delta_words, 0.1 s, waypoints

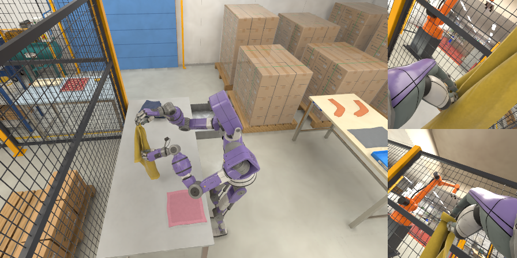R -325 807 922, -70 53 -48, -44 -85 -30, 0, tips 17 46 121, 21 60 126, 4 60 126, -12 53 122. L -331 1037 900, -76 34 55, 59 1 81, 0, tips 17 -45 121, 22 -55 125, 4 -51 123, -13 -49 121. Base. Camera 2262, 0 68 74, 100 -1 0

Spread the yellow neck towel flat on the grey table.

R down 1 tipright 1t502520490i499480492m501489495r500500500 L right 0t502478488i497518492m501504498r500499500 B499500500
